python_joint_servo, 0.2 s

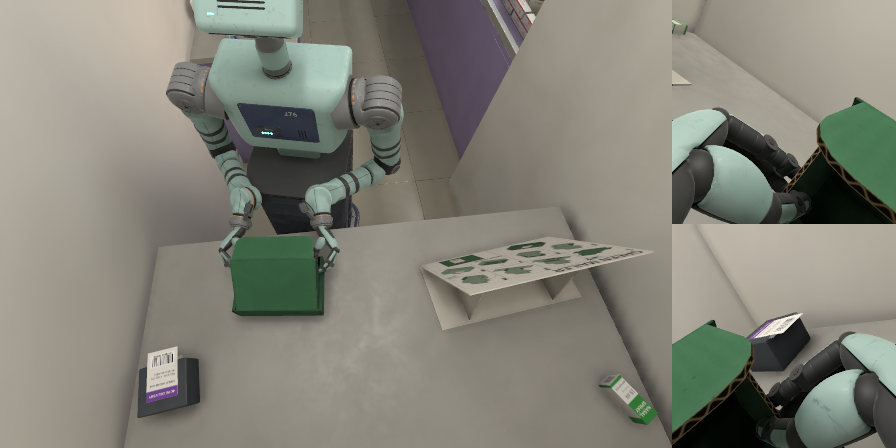R joints -7 13 -37 126 -37 -56 148, 414 -92 903, 77 58 -26, 61 -79 0, 3, tips 12 30 104, 19 47 107, 3 45 106. L joints -9 13 -44 127 -47 -79 167, 383 124 903, 90 -34 -26, -35 -94 0, 4, tips 12 -32 104, 20 -49 107, 4 -48 107. Torso joints 255. Base. Camera 627 245 1713, -42 -10 -90, -15 99 -4
right.servo_j([-0.119, 0.222, -0.648, 2.203, -0.644, -0.984, 2.578])
right.gripper.move(0.003)
right.move_thumb(0.012, 0.030, 0.104)
right.move_index(0.019, 0.047, 0.107)
right.move_middle(0.003, 0.045, 0.106)
left.servo_j([-0.155, 0.220, -0.776, 2.224, -0.820, -1.370, 2.917])
left.gripper.move(0.004)
left.move_thumb(0.012, -0.032, 0.104)
left.move_index(0.020, -0.049, 0.107)
left.move_middle(0.004, -0.048, 0.107)
torso.move(0.255)
base.move(0.000, 0.000, 0.000)

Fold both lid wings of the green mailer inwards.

right.servo_j([-0.110, 0.239, -0.637, 2.213, -0.595, -0.986, 2.551])
right.gripper.move(0.000)
right.move_thumb(0.015, 0.042, 0.101)
right.move_index(0.017, 0.034, 0.102)
right.move_middle(0.003, 0.042, 0.104)
left.servo_j([-0.173, 0.216, -0.752, 2.236, -0.806, -1.322, 2.869])
left.gripper.move(0.000)
left.move_thumb(0.014, -0.042, 0.101)
left.move_index(0.017, -0.036, 0.102)
left.move_middle(0.004, -0.040, 0.104)
